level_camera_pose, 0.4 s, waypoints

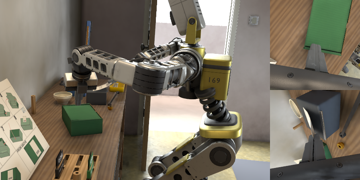R -104 388 1580, -73 52 -43, 55 83 7, 0. L -195 358 1131, -15 91 40, 93 0 37, 0. Base. Camera 1203, 1 26 97, 100 -5 0
R474597645427552457555583507000 L451590533485591540593500537000 B500500500

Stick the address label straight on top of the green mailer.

R473581636436562455566575510000 L451590533485591539593500537000
